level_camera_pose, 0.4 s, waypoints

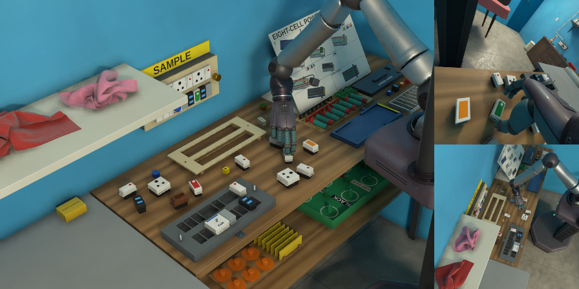R 162 1085 1533, 0 100 0, 0 0 -100, 57, tips 15 11 124, 24 83 125, 6 82 125, -10 40 66, -21 39 60. Base. Camera 1148, -3 57 82, 100 5 0
R541771633500600500500500400057t500500500i500500500m500500500r500500500l500500500 B500500500

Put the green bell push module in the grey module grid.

R540777633500600500501500400057t500501500m500501500r500500499
